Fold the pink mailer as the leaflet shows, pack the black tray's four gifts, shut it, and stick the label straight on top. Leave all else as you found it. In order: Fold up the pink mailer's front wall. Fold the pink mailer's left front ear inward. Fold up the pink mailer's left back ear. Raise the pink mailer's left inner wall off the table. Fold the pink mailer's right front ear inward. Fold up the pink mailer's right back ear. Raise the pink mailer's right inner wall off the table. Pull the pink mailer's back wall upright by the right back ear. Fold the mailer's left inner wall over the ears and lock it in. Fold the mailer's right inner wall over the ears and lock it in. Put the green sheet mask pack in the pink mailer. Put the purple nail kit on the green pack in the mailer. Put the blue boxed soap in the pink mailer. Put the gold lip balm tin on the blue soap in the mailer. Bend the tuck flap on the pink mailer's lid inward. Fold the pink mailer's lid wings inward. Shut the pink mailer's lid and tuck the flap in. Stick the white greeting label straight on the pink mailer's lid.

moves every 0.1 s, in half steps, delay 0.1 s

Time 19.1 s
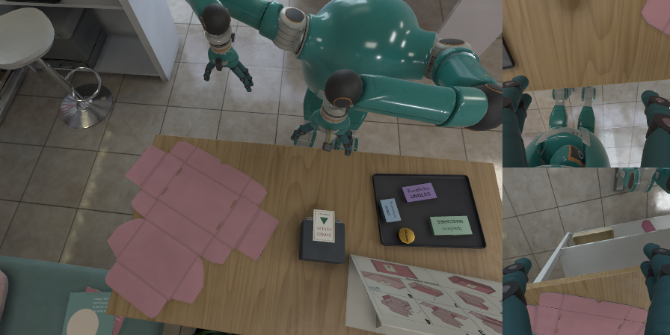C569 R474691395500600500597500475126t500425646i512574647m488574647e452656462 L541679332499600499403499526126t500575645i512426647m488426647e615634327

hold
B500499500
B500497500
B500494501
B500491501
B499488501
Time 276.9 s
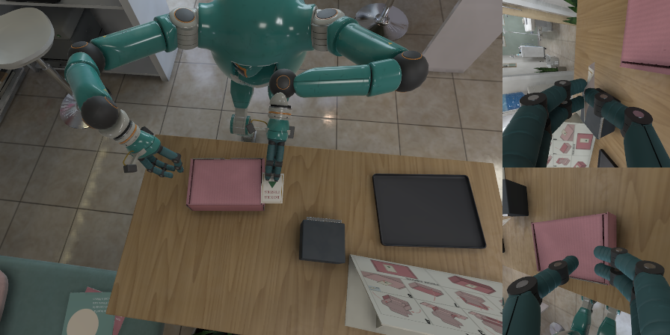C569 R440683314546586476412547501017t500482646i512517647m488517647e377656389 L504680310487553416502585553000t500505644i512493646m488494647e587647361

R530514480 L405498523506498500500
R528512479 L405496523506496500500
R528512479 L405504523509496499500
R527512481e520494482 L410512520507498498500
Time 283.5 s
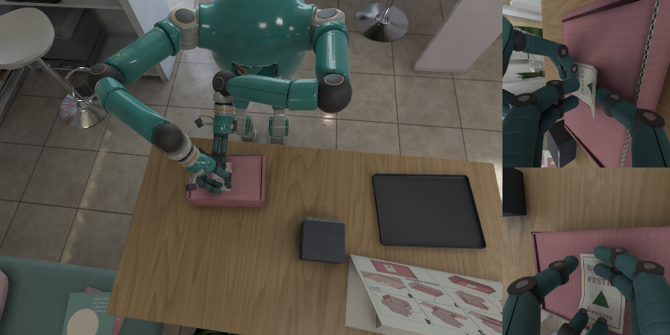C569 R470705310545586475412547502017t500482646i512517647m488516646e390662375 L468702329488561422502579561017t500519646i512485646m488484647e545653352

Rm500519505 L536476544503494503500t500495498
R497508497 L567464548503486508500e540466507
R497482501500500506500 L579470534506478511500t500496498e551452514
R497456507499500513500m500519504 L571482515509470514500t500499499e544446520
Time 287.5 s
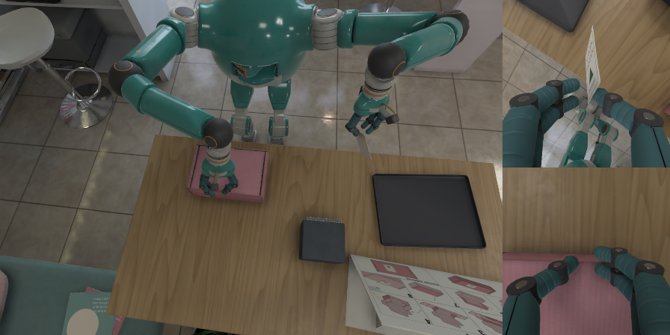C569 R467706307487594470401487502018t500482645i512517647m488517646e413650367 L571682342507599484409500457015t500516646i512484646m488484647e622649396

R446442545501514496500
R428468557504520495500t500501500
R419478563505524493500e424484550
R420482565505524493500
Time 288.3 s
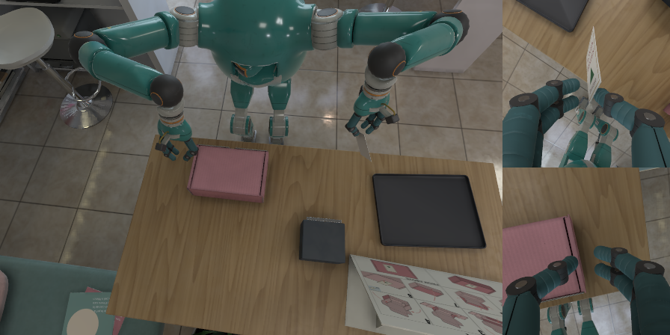C569 R439690330488597477404494529018t500482645i512517647m488517646e386643386 L571682343507599484409500458016t500517646i512484646m488484647e622649396

R420480565504522495500
R420482565504522495500
R419482563505522493500 Lt500499499
R422484561505522493500
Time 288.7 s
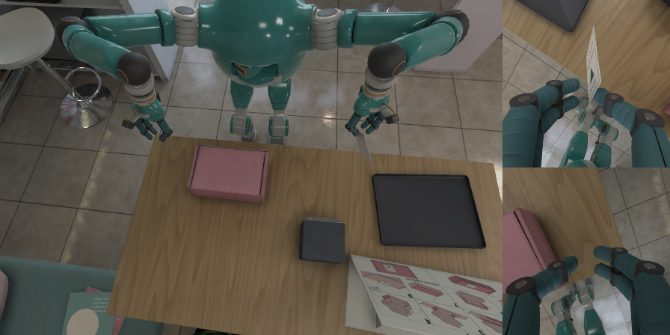C569 R421685345489598481411498545018t500482645i512517647m488517646e372645403 L571682343507599484409500458016t500517646i512484646m488484647e622649396

R440486549504518495500
R459490533503512497500
R480496518
Lt500501501
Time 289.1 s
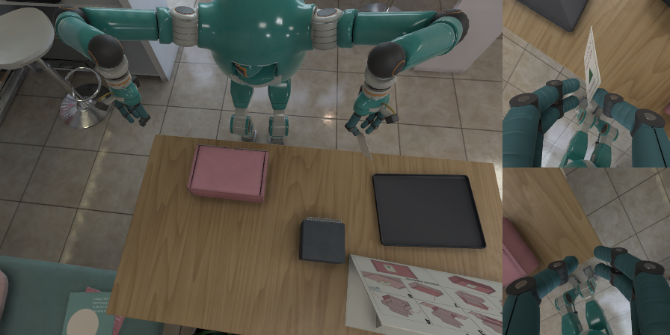C569 R407682356490598485417500556018t500482645i512517647m488517646e365648416 L571682343507598484409500458015t500516645i512484646m488484647e622649396

R500500500
hold
hold
hold
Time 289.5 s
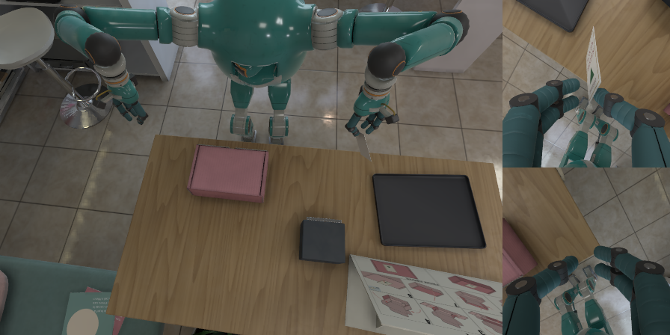C569 R407682357490598486418500557018t500482645i512517647m488517646e365648417 L571682343507599484409500458016t500517646i512484646m488484647e622649396

R505500493 L490500498500506496500
R511500489500498500500 L480500496501512492500
R516502481503494499500e512488481 L467500496501518487500e476482469
R522502477503492499500 L457498496500524483500
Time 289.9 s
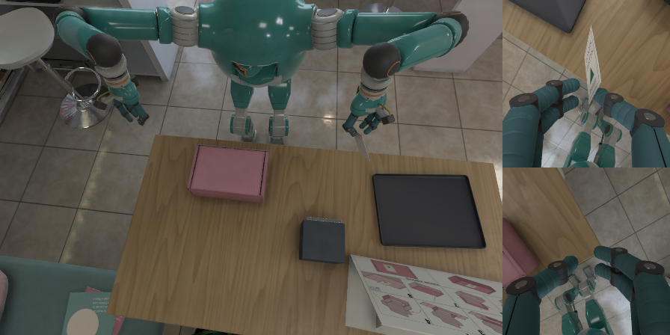C569 R408682355490599486417500556018t500482645i512517647m488517646e366648416 L569682342510598484408503462016t500517646i512484646m488484647e621648393

R525500475502492501500 L450498495501528481500
R523500475502494501500 L450500495503530482500
R526500474503494499500 L453500494500528483500
R525502475503492499500 L453498494500528483500
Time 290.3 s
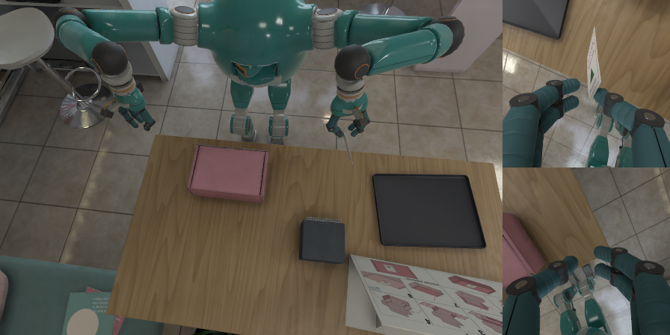C569 R413682350491599487414499552018t500482645i512517647m488517646e369645409 L559682341519596482403516481016t500517646i512484646m488484647e612644384

R525502475503492499500 L452498496501528481500
R525500475503492499500 L450500495501528481500t500499500e449480465
R525500475503492499500 L452500496502528484500e450474474
R525502475503494499500 L452498496502528484500e451472478
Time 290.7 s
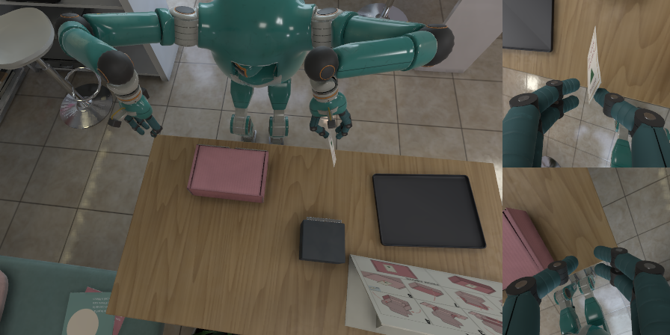C569 R418682345493599489411499546018t500482645i512517647m488517646e373644403 L548681340529593477405530502016t500517646i512484646m488484647e602640375

R525502475503494499500 L453498494501528481500e447474477
R525502475502492501500 L453500494501528481500
R525500475502492501500 L452500496500530483500
R526500474503492499500 L452500496500530483500t500501500e446480485
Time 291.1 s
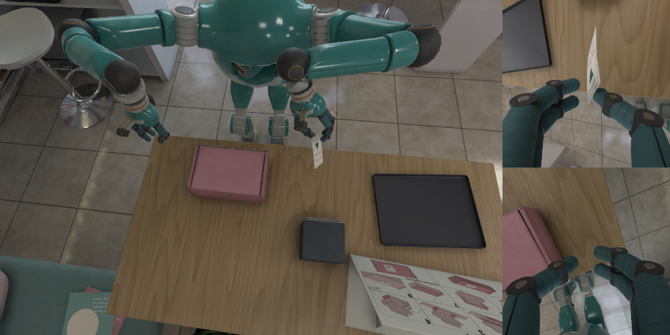C569 R424683339494599491409498541018t500482645i512517647m488517646e377643396 L538681339536589472412543522015t500516646i512484646m488484647e590635369

R526500474503492499500 L452500496500528483500e445470493
R523502475503494499500 L452500496501528481500e445476493
R523502475503494499500 L455498495501528481500
R525502475502492501500 L455498495500528483500
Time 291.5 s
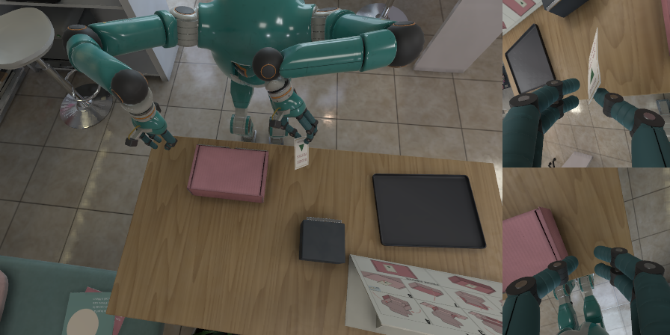C569 R429683333495600493407498536018t500482645i512517647m488517646e383643390 L528681338541584464426554540016t500517646i512484646m488484647e578630367

R527500476502492501500 L452500496500528483500
R525500475503492499500e526494478 L452500496503528482500
R523502475503492499500e524494482 L453500494503528482500
R525502475503494499500 L455500495500528483500
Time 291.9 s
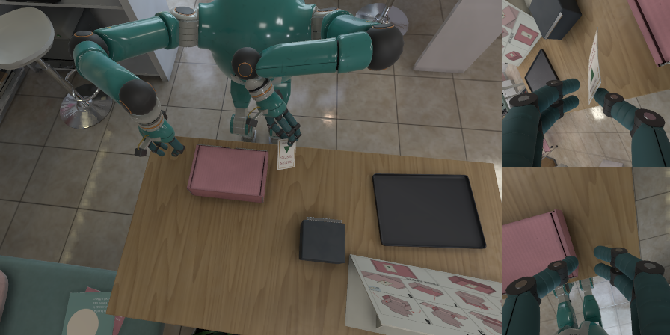C569 R435683328495600495405497531018t500482645i512517647m488517646e388643384 L517680336544578455444563555016t500517646i512484646m488484647e566629364

R525500475503494499500 L454500497500528483500
R525500475503492499500 L454500497500528483500t500500499
R525502475502492501500 L452500496501530481500
R525502475502492501500 L453500494501530481500
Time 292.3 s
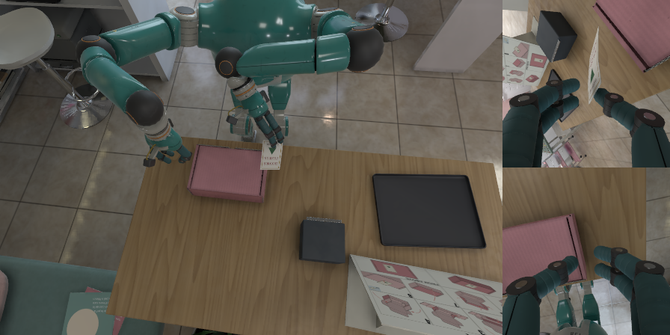C569 R440683323496600497403497525018t500482645i512517647m488517646e395642379 L507680335544572447466568565016t500517645i512484646m488484647e555629363

R525500475503492499500 L450500495500528483500
R525500475503494499500 L444502495498526482500
R525500475503494499500 L429506493496520483500t500499501
R525502475503492499500 L414514494494512487500e406510514
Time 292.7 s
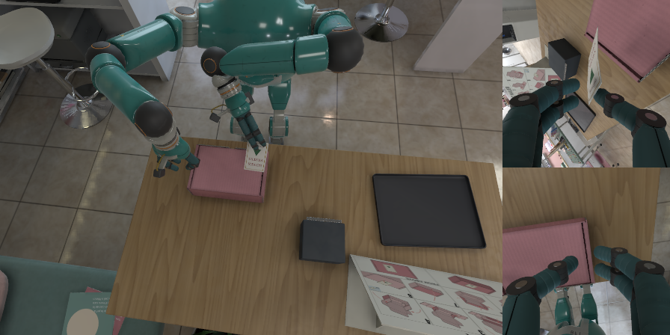C569 R446684317497600499402497520018t500482645i512517647m488517646e402643374 L496680334542566438491571569016t500517645i512484646m488484647e544629364

R525502475503492499500 L407520495490500492500e394506529
R523500475500494500500 L412524495486492497500e390510538
R519500480500494500500 L431520496489490500500
R513500488 L452514496493492502500
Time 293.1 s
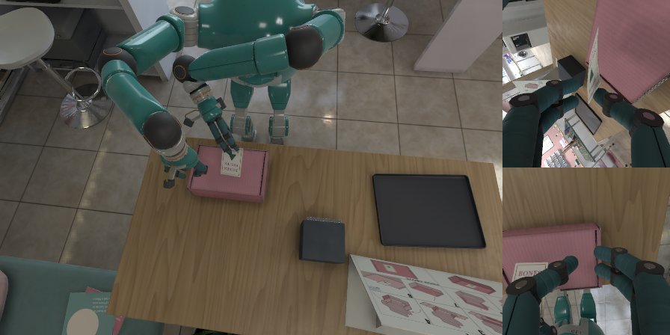C569 R451684312497600501401497515018t500482645i512517647m488517646e411643370 L476684333546558433497576565015t500516646i512484646m488484647e522631369

R507500494500498500500 L477508497495494502500t500501500
R503500497 L494502500497498501500
hold
hold
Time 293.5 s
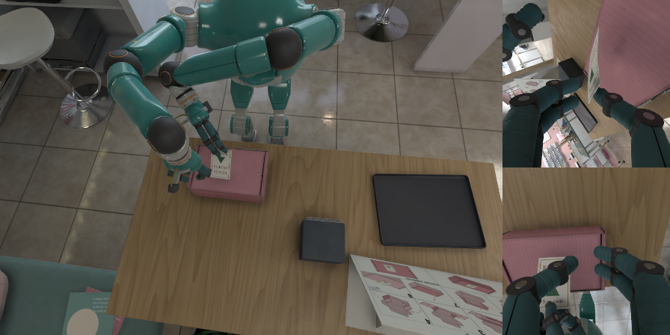C569 R453684310497600501401497512018t500482645i512517647m488517646e414644369 L470686332549556433494579561016t500517646i512484646m488484647e514635372

hold
hold
hold
hold
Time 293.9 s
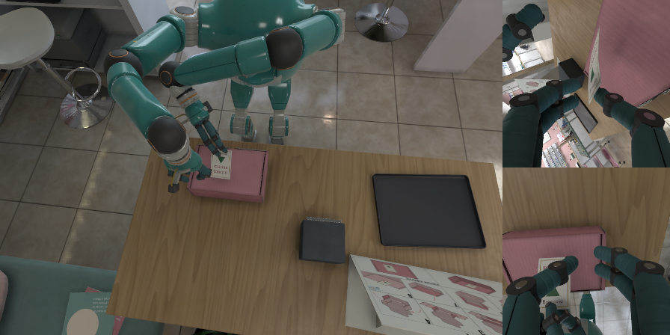C569 R453684310497600501401497512018t500482645i512517647m488517646e414644369 L470686332548556433494579561016t500517646i512484646m488484647e514635372

hold
R518512509 L496516499
R536522518 L493530497
R546526518 L495534496
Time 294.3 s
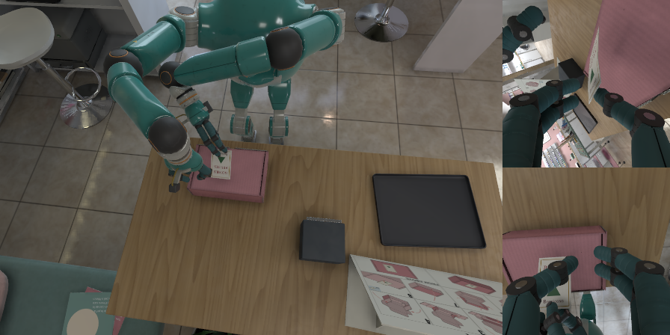C569 R454685311497600501401497513018t500482645i512517647m488517646e413644369 L470687332548556433494579561016t500517646i512484646m488484647e514635371

R548526515 L499528497
R546530514 L500524500
R537532515 L499518502
R523536513 L500516504498502499500
